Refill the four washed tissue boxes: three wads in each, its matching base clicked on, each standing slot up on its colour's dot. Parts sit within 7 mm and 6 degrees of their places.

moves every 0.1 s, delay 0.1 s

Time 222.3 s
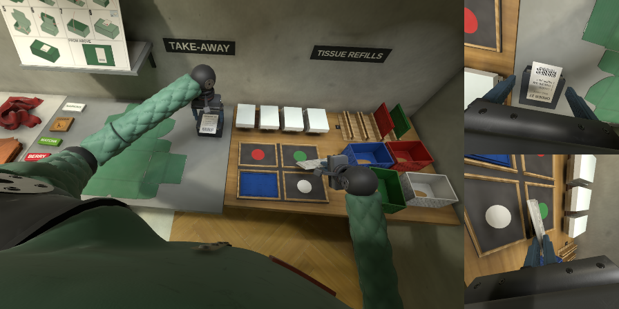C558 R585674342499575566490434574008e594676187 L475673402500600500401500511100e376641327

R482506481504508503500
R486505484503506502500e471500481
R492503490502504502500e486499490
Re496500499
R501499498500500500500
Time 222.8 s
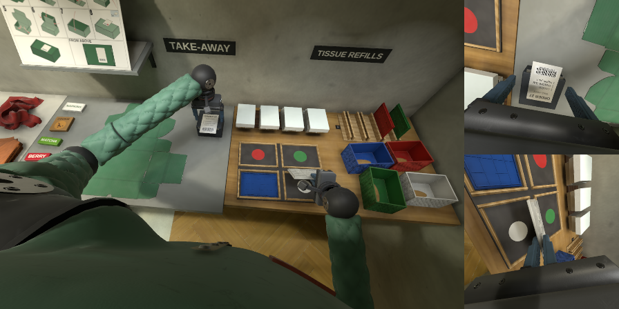C558 R576678333504571571504429571008e576677174 L475673403500600500401500511100e377641327

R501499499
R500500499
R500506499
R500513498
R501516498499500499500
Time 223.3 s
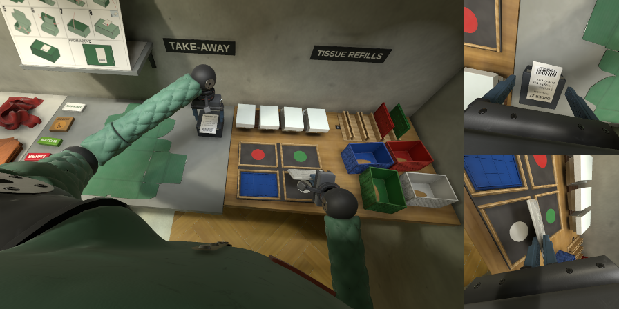C558 R576679333504571571504429571008e576676173 L475673403500600500401500511100e377641327

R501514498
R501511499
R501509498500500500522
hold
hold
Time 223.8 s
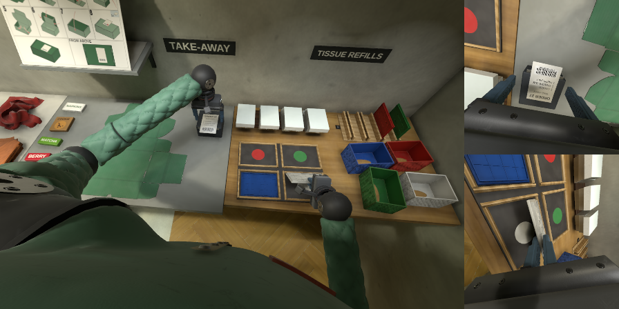C558 R576687333505571570503430571014e574676172 L475673403500600500401500511100e377641327

R500499499
R500501498
R500508493
R500515487
R500518486e501495487
